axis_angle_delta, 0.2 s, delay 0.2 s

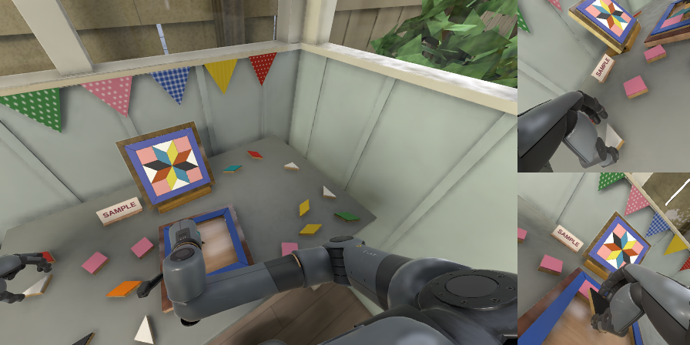R 457 97 77, 29 1 -96, 95 11 29, 32, tips 17 20 123, 26 69 124, 6 69 125, -13 42 60. L 483 509 46, 0 0 -100, -92 40 0, 54, tips 17 -11 123, 27 -82 125, 6 -82 125, -13 -40 67. Base. Camera 129 -24 625, 69 -22 -69, -30 -95 0

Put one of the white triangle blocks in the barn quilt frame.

right position: -0.4 0.7 -0.6; rotation: 0.42 -0.13 0.90 1.1; gripper: 1.7; thumb: 0.1 0.4 -0.1; index: 0.0 -0.2 0.0; middle: 0.0 -0.1 0.0; ring: 0.0 0.0 0.0
left position: 0.0 0.0 0.0; gripper: 5.4; thumb: 0.0 0.0 0.0; index: 0.0 0.0 0.0; middle: 0.0 0.0 0.0; ring: 0.0 0.0 -0.1
base: 0.0 0.0 0.0
